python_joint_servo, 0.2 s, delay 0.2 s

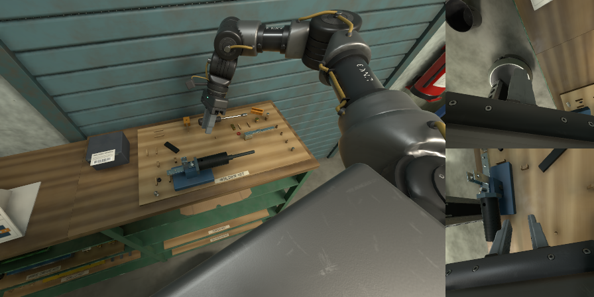R joints 96 39 -100 89 -70 29 64, 533 -214 137, -19 43 -88, 96 -10 -25, 29. L joints 126 52 -122 125 -76 15 17, 429 358 192, 0 0 -100, 63 -78 0, 0. Torso joints 754. Base. Head -30 52. Camera 116 -38 593, 53 -31 -79, -50 -87 0
right.servo_j([1.676, 0.672, -1.739, 1.562, -1.222, 0.511, 1.117])
right.gripper.move(0.029)
left.servo_j([2.191, 0.915, -2.129, 2.182, -1.321, 0.269, 0.304])
left.gripper.move(0.000)
torso.move(0.754)
base.move(0.000, 0.000, 0.000)
head.move(-0.523, 0.905)

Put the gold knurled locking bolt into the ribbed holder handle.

right.servo_j([1.761, 0.781, -1.920, 1.505, -1.257, 0.382, 1.179])
left.servo_j([2.185, 0.914, -2.131, 2.182, -1.318, 0.263, 0.304])
torso.move(0.756)
